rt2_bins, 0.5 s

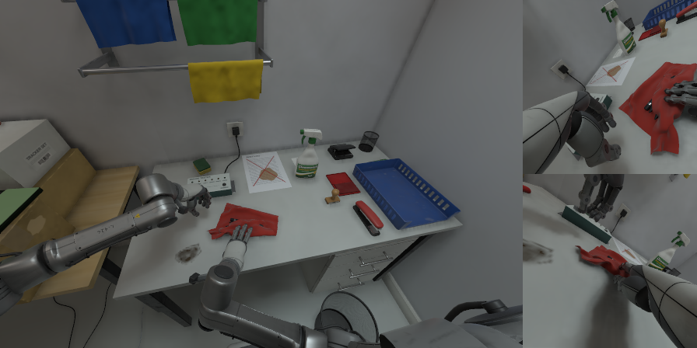R 452 15 706, 18 -7 -98, 91 -37 19, 40, tips 30 105 101, 28 155 104, 5 167 109, -19 157 105. L 614 121 816, 0 0 -100, -77 63 0, 30, tips 15 -27 134, 25 -73 135, 7 -74 135, -11 -74 131. Base. Head -11 43. Camera 135 -15 1412, 72 -15 -68, -20 -98 0

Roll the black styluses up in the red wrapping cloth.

0 140 123 127 128 128 128 160 128 128 128 129 128 128 128 126 129 128 128 128 128 128 128 128 128 128 180 128 128 128 128 128 128 128 128 128 128 128 128 128 128 128 128 128
